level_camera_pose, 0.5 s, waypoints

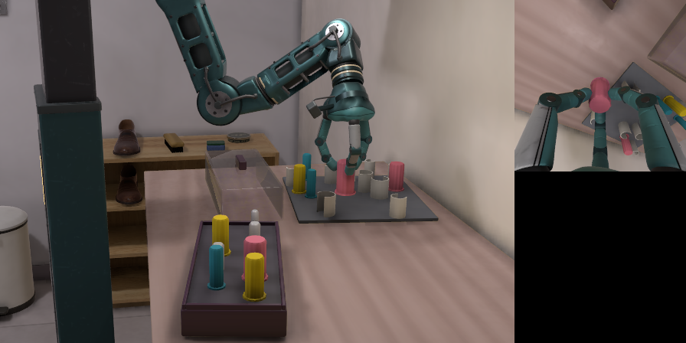R 176 355 1228, 1 100 0, -15 0 99, 29, tips 0 -23 152, 19 11 152, -19 11 152. Base. Camera 1279, 0 29 96, 100 -1 0
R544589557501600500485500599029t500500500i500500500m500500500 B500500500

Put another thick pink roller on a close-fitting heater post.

R510583519500600500520500598014t500510496i486492493m513492493
